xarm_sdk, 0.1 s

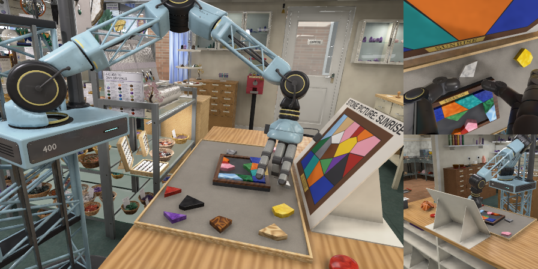R 689 330 38, 0 -24 -97, 0 -97 24, 42, tips 0 -34 158, 30 125 157, 0 32 160, -30 124 157. Camera 797 -408 383, -44 85 -30, 88 47 4
arm.set_servo_cartesian([688.7, 329.7, 37.9, 166.2, 0.1, -0.2])
arm.set_gripper_position(235)
arm.move_thumb(0.0, -33.8, 158.1)
arm.move_index(30.3, 124.6, 157.1)
arm.move_middle(0.0, 31.7, 159.8)
arm.move_ring(-30.3, 124.3, 156.8)

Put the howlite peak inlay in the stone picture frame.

arm.set_servo_cartesian([692.7, 328.7, 42.6, 167.9, -0.2, -3.2])
arm.set_gripper_position(172)
arm.move_thumb(0.0, -27.3, 158.1)
arm.move_index(30.3, 124.2, 157.2)
arm.move_middle(0.0, 26.7, 159.9)
arm.move_ring(-30.3, 124.3, 156.7)
